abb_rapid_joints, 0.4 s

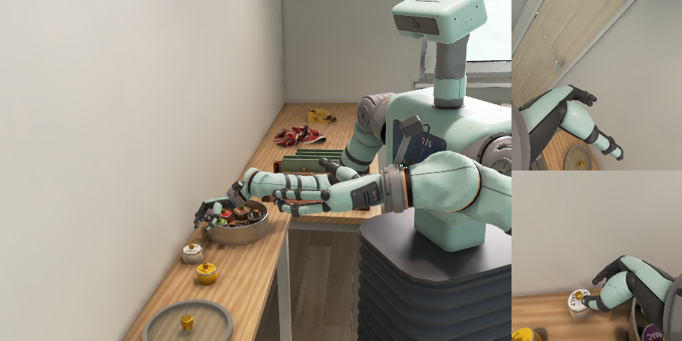R joints 3 30 5 107 31 -58 96, 514 -374 92, 62 45 -64, 59 -81 0, 14, tips 13 20 105, 13 59 105, 5 36 61. L joints 17 89 6 127 80 -32 137, 462 249 470, 40 -92 -1, -89 -39 23, 81, tips 13 10 103, 18 -89 104, 3 -89 105. Torso joints 333. Base. Camera 713 839 746, -27 -89 -37, -95 31 -6
T_ROB_R: MoveAbsJ [3.4,30.2,4.6,106.7,31.3,-58.1,96.3], vmax, fine, tool0;
T_ROB_R: g_MoveTo 14.4;
T_ROB_R: Set_thumb [12.7,20.4,104.5];
T_ROB_R: Set_index [13.0,58.7,105.3];
T_ROB_R: Set_middle [5.4,36.1,61.0];
T_ROB_L: MoveAbsJ [16.6,88.9,6.3,126.8,80.4,-32.1,137.1], vmax, fine, tool0;
T_ROB_L: g_MoveTo 80.6;
T_ROB_L: Set_thumb [12.7,10.3,103.3];
T_ROB_L: Set_index [17.8,-89.0,104.3];
T_ROB_L: Set_middle [3.4,-89.5,105.3];
Set_torso [332.9];
Set_base [0.0,0.0,0.0];

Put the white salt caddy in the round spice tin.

T_ROB_R: MoveAbsJ [9.9,37.8,-2.3,94.8,44.0,-45.6,83.0], vmax, fine, tool0;
T_ROB_R: g_MoveTo 14.7;
T_ROB_R: Set_thumb [12.8,20.2,104.5];
T_ROB_R: Set_index [13.0,58.6,105.3];
T_ROB_R: Set_middle [5.4,36.2,62.3];
T_ROB_L: MoveAbsJ [16.4,89.0,6.6,126.9,80.4,-32.1,137.1], vmax, fine, tool0;
Set_base [-0.1,0.0,0.0];
